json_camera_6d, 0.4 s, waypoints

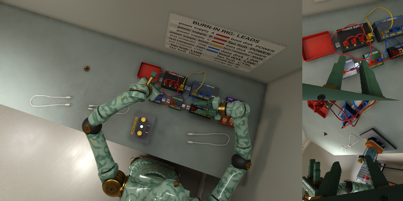R 243 37 1047, -82 -3 57, 29 84 47, 44. L 29 -77 1031, 42 -22 88, 67 73 -14, 27. Base. Camera 1272, 1 -19 -98
{"right": {"position": [0.243, 0.037, 1.047], "rotation": [0.491, -0.545, 0.680, 0.286, 0.838, 0.465], "gripper": 0.044}, "left": {"position": [0.029, -0.077, 1.031], "rotation": [0.616, -0.646, -0.450, 0.667, 0.732, -0.137], "gripper": 0.027}, "base": [0.000, 0.000, 0.000]}

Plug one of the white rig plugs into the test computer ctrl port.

{"right": {"position": [0.284, 0.126, 1.123], "rotation": [0.481, -0.219, 0.849, 0.355, 0.934, 0.040], "gripper": 0.044}, "left": {"position": [0.029, -0.077, 1.031], "rotation": [0.616, -0.646, -0.450, 0.668, 0.732, -0.137], "gripper": 0.027}, "base": [0.000, 0.000, 0.000]}
